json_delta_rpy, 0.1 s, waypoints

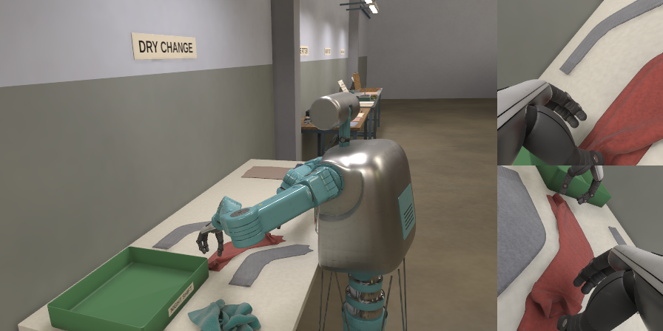R 389 37 860, 0 0 -100, 71 71 0, 44, tips 15 17 125, 21 77 125, 4 76 125. L 477 320 858, 0 0 -100, -100 0 0, 48, tips 15 -15 125, 21 -78 126, 4 -78 125. Base. Camera -391 1314 1539, 55 -79 -26, -83 -56 -5

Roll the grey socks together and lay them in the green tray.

{"right": {"position": {"x": 9.3, "y": 2.0, "z": 23.6}, "rotation": {"roll": -0.1, "pitch": 0.1, "yaw": 0.0}, "grip": 0.47, "thumb": {"thumb_x": 0.0, "thumb_y": 0.1, "thumb_z": 0.0}, "index": {"index_x": -0.3, "index_y": -0.4, "index_z": -0.4}, "middle": {"middle_x": 0.0, "middle_y": 0.1, "middle_z": 0.0}}, "left": {"position": {"x": 11.7, "y": -1.7, "z": 23.9}, "rotation": {"roll": 0.3, "pitch": -0.1, "yaw": 1.0}, "grip": 0.49, "thumb": {"thumb_x": 0.2, "thumb_y": 0.7, "thumb_z": 0.0}, "index": {"index_x": 0.1, "index_y": -0.2, "index_z": 0.0}, "middle": {"middle_x": 0.0, "middle_y": 0.3, "middle_z": 0.2}}, "base": {"forward": 0.2, "left": 0.4, "turn_left": 0.0}}
